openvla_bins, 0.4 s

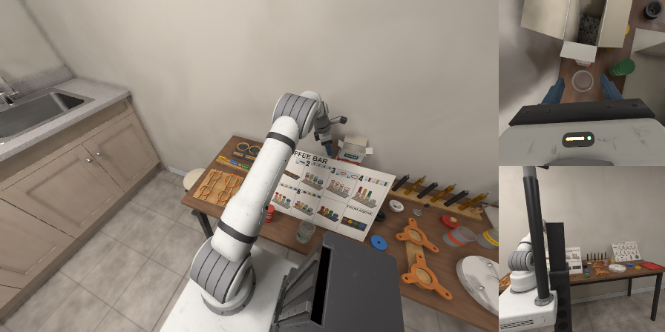R 398 -90 893, 46 65 60, -14 73 -67, 68. Base. Head -66 47. Camera 757, 0 -68 -73

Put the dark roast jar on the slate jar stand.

128 134 135 128 128 128 158 128 128 128 128 128
